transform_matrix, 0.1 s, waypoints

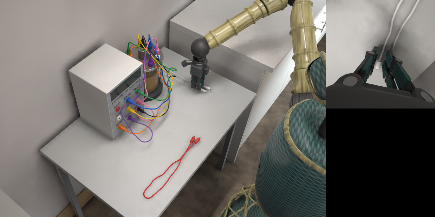R 551 -412 37, -5 0 -100, -20 -98 0, 21. Base. Camera 357 805 1283, 19 -62 -76, -95 -31 2
matrix: 0.979 -0.198 -0.046 0.551 -0.198 -0.980 0.005 -0.412 -0.046 0.004 -0.999 0.037; gripper: 0.021
base: 0.000 0.000 0.000

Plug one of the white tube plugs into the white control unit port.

matrix: 0.977 -0.208 -0.047 0.550 -0.208 -0.978 0.012 -0.412 -0.048 -0.002 -0.999 0.020
